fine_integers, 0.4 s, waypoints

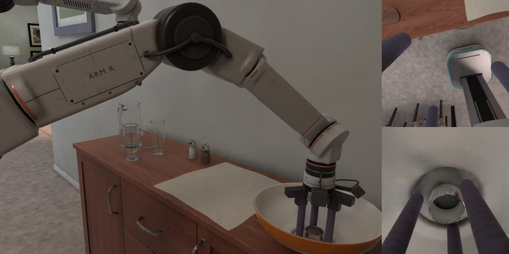R 710 -473 27, 0 0 -100, 0 -100 0, 56. L 586 156 356, 0 0 -100, 0 -100 0, 116. Camera 47 -792 457, 63 74 -24, 76 -65 0
71022,-47267,2673,-31374,38,-11,5639,58565,15645,35607,-31404,-4,26,11600

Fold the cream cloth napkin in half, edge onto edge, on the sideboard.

70634,-47137,4019,-31415,0,15,5639,58598,15554,35519,-31412,-5,9,11300
